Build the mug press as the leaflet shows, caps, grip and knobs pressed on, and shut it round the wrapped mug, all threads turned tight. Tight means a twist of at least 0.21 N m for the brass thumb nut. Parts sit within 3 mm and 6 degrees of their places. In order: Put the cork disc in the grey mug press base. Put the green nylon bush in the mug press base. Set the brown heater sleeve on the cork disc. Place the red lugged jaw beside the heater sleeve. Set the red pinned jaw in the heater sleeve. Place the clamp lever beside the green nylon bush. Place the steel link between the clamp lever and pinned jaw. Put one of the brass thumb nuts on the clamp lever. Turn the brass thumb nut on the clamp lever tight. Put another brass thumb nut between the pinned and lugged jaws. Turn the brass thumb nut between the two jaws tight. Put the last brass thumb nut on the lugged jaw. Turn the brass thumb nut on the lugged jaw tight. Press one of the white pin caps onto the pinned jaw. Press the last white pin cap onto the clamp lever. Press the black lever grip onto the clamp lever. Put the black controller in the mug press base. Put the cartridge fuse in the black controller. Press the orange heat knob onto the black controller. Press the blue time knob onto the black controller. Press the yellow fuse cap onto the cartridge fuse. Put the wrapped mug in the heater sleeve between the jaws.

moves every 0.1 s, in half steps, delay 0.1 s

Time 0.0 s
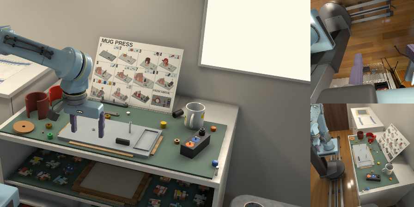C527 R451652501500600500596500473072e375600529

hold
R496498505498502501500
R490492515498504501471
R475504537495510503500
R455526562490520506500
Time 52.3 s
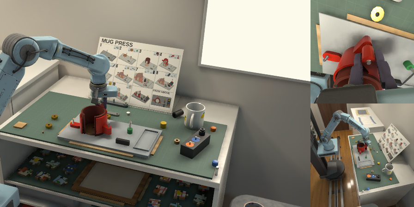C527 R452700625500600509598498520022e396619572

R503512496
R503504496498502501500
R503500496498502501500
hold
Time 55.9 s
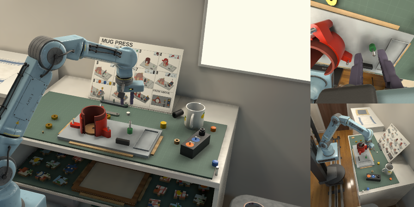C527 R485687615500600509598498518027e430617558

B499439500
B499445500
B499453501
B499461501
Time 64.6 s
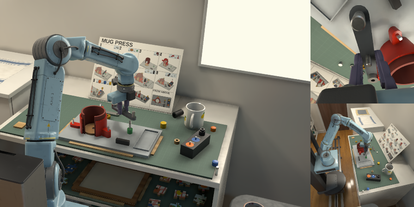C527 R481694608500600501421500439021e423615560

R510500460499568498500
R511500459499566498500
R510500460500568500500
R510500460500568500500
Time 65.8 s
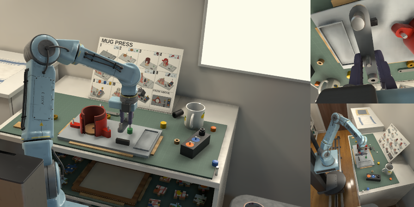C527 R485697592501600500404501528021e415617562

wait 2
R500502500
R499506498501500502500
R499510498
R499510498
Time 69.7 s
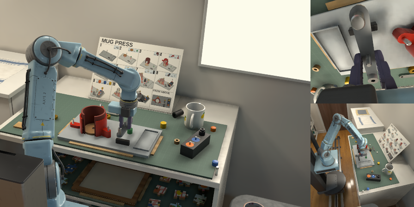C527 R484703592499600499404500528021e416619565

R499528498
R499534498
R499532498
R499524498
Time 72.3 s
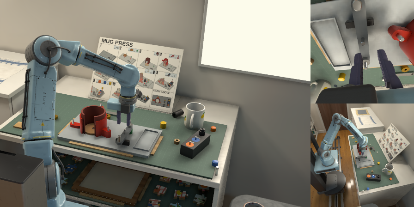C527 R483700596499600499401499516026e416618564

R461486586500436500500
R460486589500436500500
R460486592500434500500
R460486589501436502500
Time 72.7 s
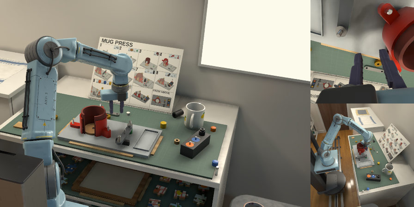C527 R474696615500600498405500469029e416619566

R460486589503436501500
R460486592503436501500
R460488589501436502500
R464496580501440502500
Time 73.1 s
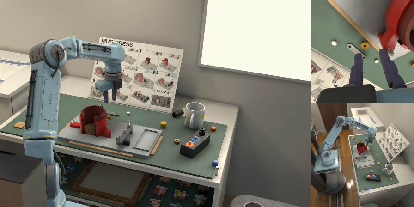C527 R465692637500600499435500424029e419625573

R469510570500448500500
R473524559500460500500
R482536545503468501500
R487544530503476501500
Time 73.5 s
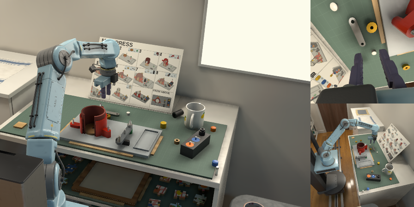C527 R459695649501600499460500408029e421631579

R489554522500484500500
R494562515500490500500
R497562506
R498554501
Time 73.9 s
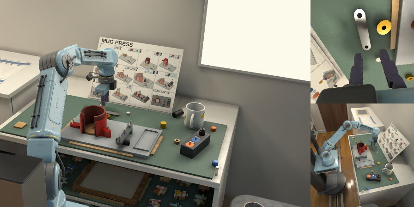C527 R457709654500600500471500404029e421638584

R498536501
R500516500
R500504500500498500500
hold
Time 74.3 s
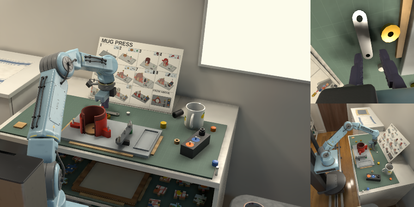C527 R457714654500600500471500404029e421640586

hold
R505514502501502502500
R510526501
R509526500
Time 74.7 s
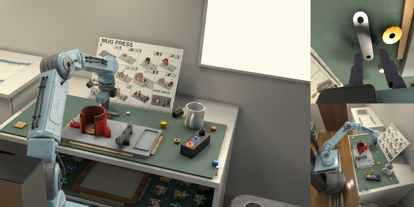C527 R458717654500600500471500404029e422641586

R501516497
R498508497
hold
hold
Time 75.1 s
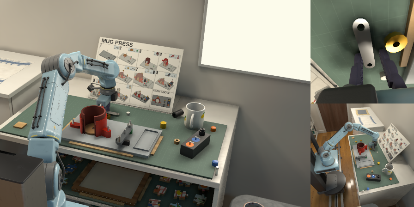C527 R458719654500600501471500404029e422641587

R500500500500502500471
hold
R500500500500500500500
hold
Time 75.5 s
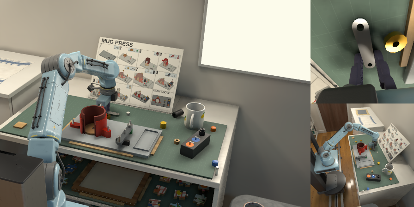C527 R458719654500600501471500404020e422641587

hold
hold
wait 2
R500480500
R500458500
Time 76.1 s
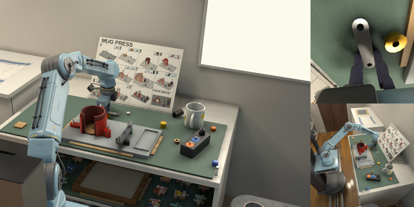C527 R458719654500600500471500404019e422641586

R500430500
R500414500
R502408487
R507416468
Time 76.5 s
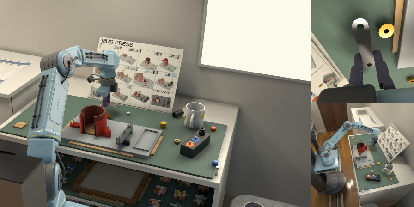C527 R458705654500600501471501404019e422637583

R512434440e490446450
R516454418
R519468400
R522476389
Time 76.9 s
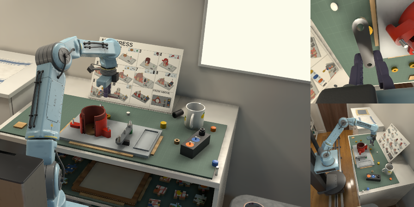C527 R461691642500600501471501404019e421625573

R523480386
R523482386
R522490391
R520500401
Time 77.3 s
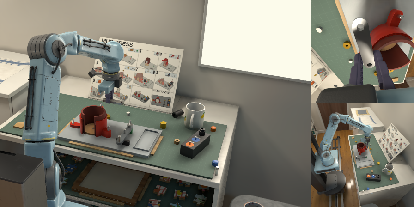C527 R466687617499600501471501404019e421611554

R517516424
R513532445
R506548467
R504552479
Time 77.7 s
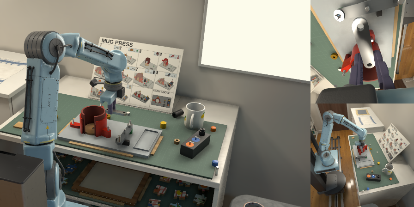C527 R469690600499600501471501404019e423606543

R503550489
R502538495
R499520498
R500506500
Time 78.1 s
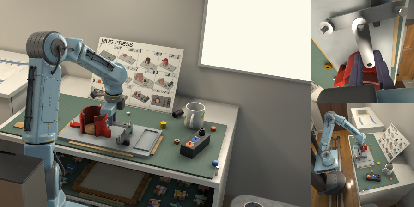C527 R470700597499600501471500404019e424607546

hold
hold
R500502500502502499500
R503506501
R503508501502500499500
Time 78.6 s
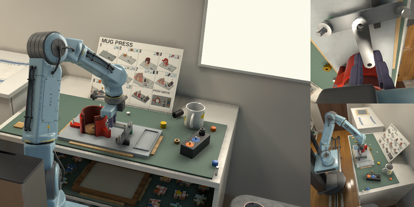C527 R470702597500600501471501404019e424608547

R501510502
R500510500
R500510500
R500510500
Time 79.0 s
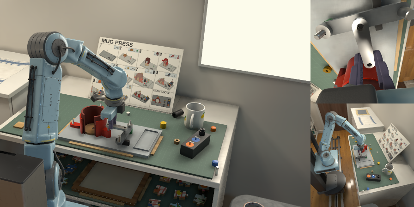C527 R470704598500600502471502404019e424608548

R500512500
R500512500
R500510500
R500510500
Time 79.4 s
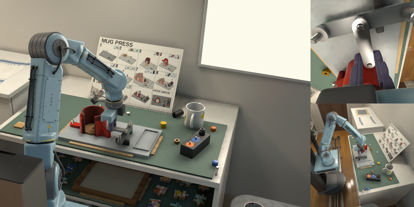C527 R470707598500600502471502404019e424609550

R500510500
R500508500
hold
R500500500
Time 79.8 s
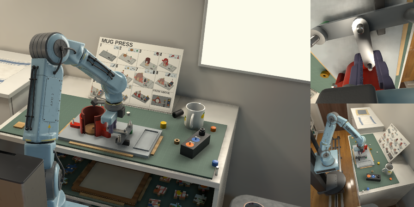C527 R470708598500600502471502404019e424609551

hold
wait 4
R500500500500500500510
R500500500500500500505
hold
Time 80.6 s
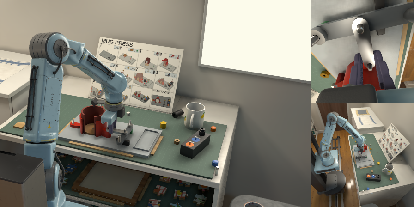C527 R470708598500600502471502404027e424609551

hold
hold
R501500502
R502492503
R501476502
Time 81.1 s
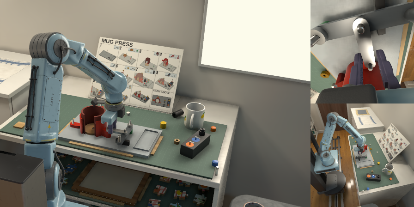C527 R470708598500600502471502404024e424609551

R498452501
R497428502
R485418506500496500513
R458432512500486500500
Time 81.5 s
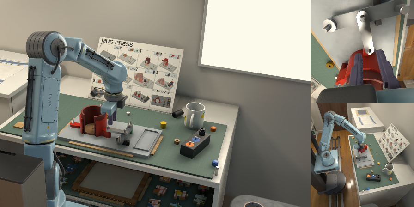C527 R469694599500600502472502404027e423606542

R427456521500476500500
R401480528500468500500
R382494532500464500500
R378500532498462501500
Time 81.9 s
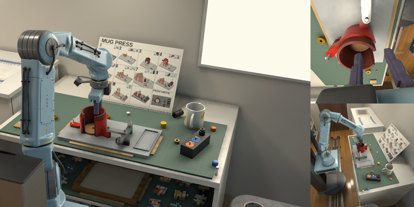C527 R453687603500600502490502401037e420603537

R379500534498460501500
R379500534500460500500
R382502532500462500500
R389508531500464500500
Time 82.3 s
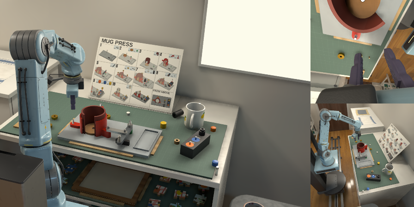C527 R423687611500600501523501403037e412604538

R399518529500468500500
R418532521500474500500
R436544517500480500500
R454552512500486500500
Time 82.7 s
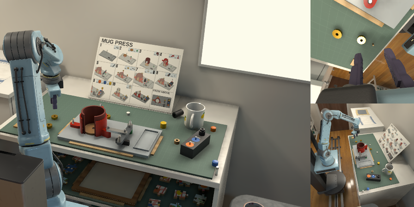C527 R406692616500600501541501409037e407606542

R470558508500490500500
R481564504501492502500
R490566503
R497556502e481518527
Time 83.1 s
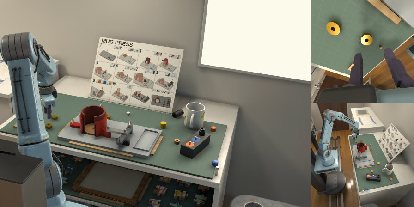C527 R400705617500600501548501412037e402610548

R498538501e485514518
R499518498
hold
hold
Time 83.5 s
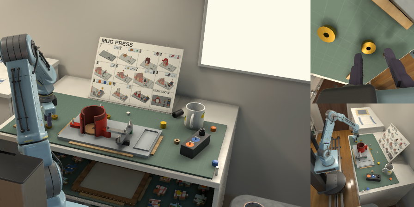C527 R399712617499600501547501412037e399613552

hold
R501512506499498498500
R503526510
R503526505
R503514496
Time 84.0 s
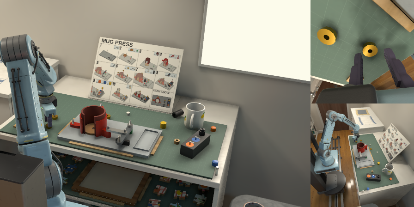C527 R400715619500600501548501412037e399615555

R502506495
R502502499
hold
R500500500499500498463
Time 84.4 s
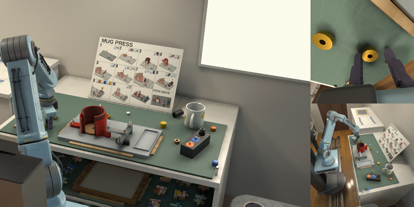C527 R400717618500600501548501412037e399615555

R500500500
R500500500500500500500
hold
hold
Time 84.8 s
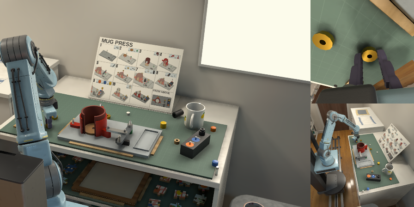C527 R400717618501600501548500412026e398615555

hold
hold
hold
R500482500
R500458500
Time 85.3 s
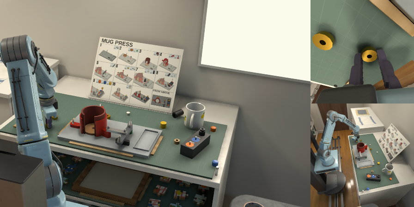C527 R400716618501600501548500412025e399615555

R498430501
R501412502
R515408498500498500500
R535414497
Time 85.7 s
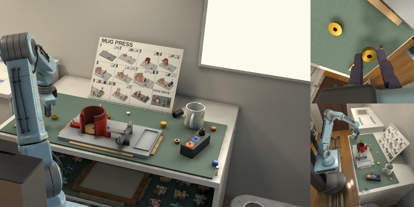C527 R401698618501600501549500413025e402610547

R563436494500496500500
R586458490500494500500
R606474489500494500500
R614482486500494500500
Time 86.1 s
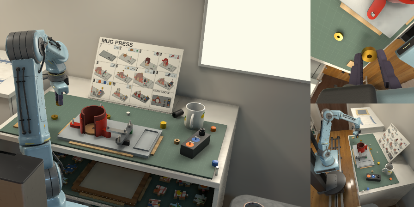C527 R416688616501600501551501414025e408607542

R617486487500494500500
R617484487500494500500
R618482486500494500500
R617484487500494500500
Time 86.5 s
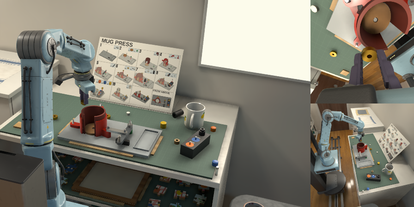C527 R441685613500600501555501417025e417605541

R618486486500494500500
R617486487500494500500
R612490487500494500500e533512523
R602502489499494498500
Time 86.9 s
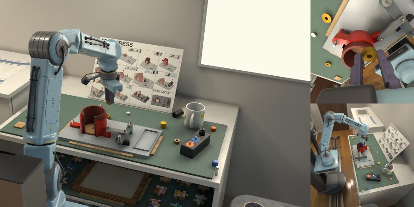C527 R469681610500600501560501420025e428607545

R579518490
R558532493502498499500
R536548496502498499500
R521556497
